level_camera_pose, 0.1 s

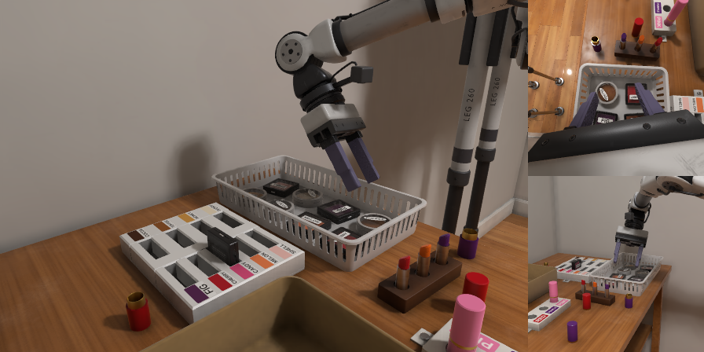R 145 220 556, 39 80 -45, -60 -16 -79, 65. Camera 316, -1 36 93, 100 3 0
R536555389539580455440484421065

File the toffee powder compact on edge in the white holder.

R541559391549575456434499425065
